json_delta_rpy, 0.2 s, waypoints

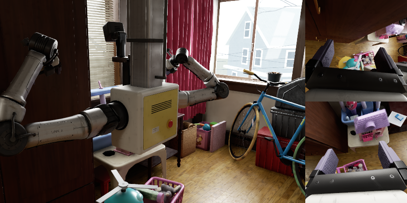R 190 -396 1120, 78 1 -62, -3 -100 -6, 94. L 225 367 1174, 67 -36 -64, -21 -93 30, 94. Base. Camera -726 915 1306, 59 -78 -23, -80 -60 1

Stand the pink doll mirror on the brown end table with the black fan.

{"right": {"position": {"x": 0.0, "y": -0.8, "z": 0.4}}, "left": {"position": {"x": 0.1, "y": -0.8, "z": -0.3}}, "base": {"forward": -8.1, "left": -83.2, "turn_left": 9.2}}
